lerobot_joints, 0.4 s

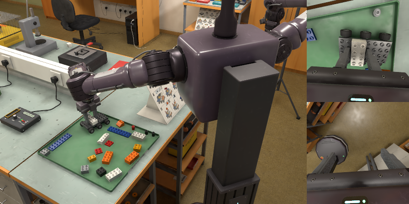R joints -5 117 -4 106 -73 23 110, 389 -474 303, 0 0 -100, 0 -100 0, 110. L joints 54 57 -67 64 -73 -14 -63, 502 442 53, 1 0 -100, 42 -91 0, 39. Torso joints 815. Base. Camera -724 498 970, 78 -25 -57, -32 -95 -3
{"right_j1.pos": -4.6, "right_j2.pos": 117.1, "right_j3.pos": -3.9, "right_j4.pos": 106.4, "right_j5.pos": -73.2, "right_j6.pos": 23.3, "right_j7.pos": 110.1, "right_grip.pos": 100, "left_j1.pos": 53.9, "left_j2.pos": 56.6, "left_j3.pos": -66.7, "left_j4.pos": 64.2, "left_j5.pos": -73.4, "left_j6.pos": -13.8, "left_j7.pos": -63.4, "left_grip.pos": 36, "t1.pos": 814.8, "forward.pos": 0.0, "left.pos": 0.0, "turn_left.pos": 0.0}

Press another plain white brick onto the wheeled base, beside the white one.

{"right_j1.pos": -4.5, "right_j2.pos": 117.0, "right_j3.pos": -4.0, "right_j4.pos": 106.5, "right_j5.pos": -73.2, "right_j6.pos": 23.3, "right_j7.pos": 110.1, "right_grip.pos": 100, "left_j1.pos": 54.6, "left_j2.pos": 57.7, "left_j3.pos": -66.1, "left_j4.pos": 66.1, "left_j5.pos": -75.1, "left_j6.pos": -13.9, "left_j7.pos": -62.2, "left_grip.pos": 36, "t1.pos": 815.1, "forward.pos": -0.1, "left.pos": 0.0, "turn_left.pos": 0.0}
